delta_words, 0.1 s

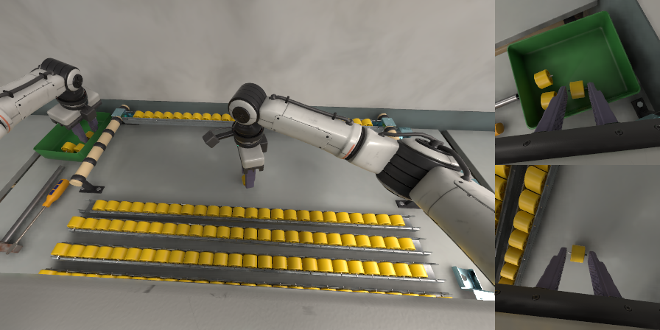R 1 491 309, 0 100 0, -21 0 98, 42. L -556 490 485, -40 91 13, 31 0 95, 40. Base. Head 3 54. Camera 525, 0 81 58, 100 0 0

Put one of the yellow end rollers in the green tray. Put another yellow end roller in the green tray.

R right 7 up 19 away 1 L right 5 up 23 near 1 tipaway 0 B500500500 E501500
